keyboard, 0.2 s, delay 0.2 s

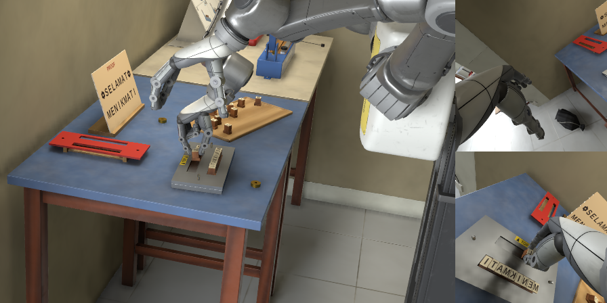R -15 769 1769, 13 99 -2, -98 13 14, 3, tips 16 36 134, 17 64 135, 7 48 67, -11 46 60. L -23 482 1315, 0 100 0, 98 0 -21, 104, tips 9 10 133, 25 -112 135, 6 -113 135, -11 -113 131. Base. Camera 815, 3 40 92, 100 -9 0

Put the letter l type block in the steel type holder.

R> d1 f1 j3 x3
